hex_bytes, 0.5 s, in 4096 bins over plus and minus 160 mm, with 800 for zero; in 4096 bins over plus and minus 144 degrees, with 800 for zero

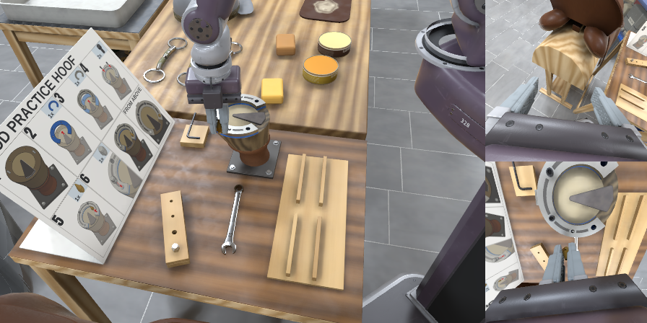R -74 526 580, 0 100 -1, 100 0 -2, 12. L 252 401 31, -74 67 -11, -15 0 99, 94. Base. Camera 699, -4 74 67, 100 5 0

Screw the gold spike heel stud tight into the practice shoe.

C78B237FF8047FF5FBFF98018057FE800800800000800800800
